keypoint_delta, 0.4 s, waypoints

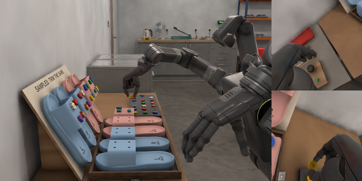R -22 319 1225, 0 100 0, -91 0 41, 9, tips 15 30 124, 15 63 126, 7 44 65, -10 41 57, -21 42 52. L 162 247 493, 0 100 0, 100 0 2, 96, tips 15 12 123, 21 -106 124, 4 -106 125, -13 -107 122, -28 -104 102. Base. Camera 432, 0 24 97, 100 0 0

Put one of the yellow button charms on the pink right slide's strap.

R494500418493501503509501495t501508498i501492498m500500500r501499500l501499500 L500500499 B500500500
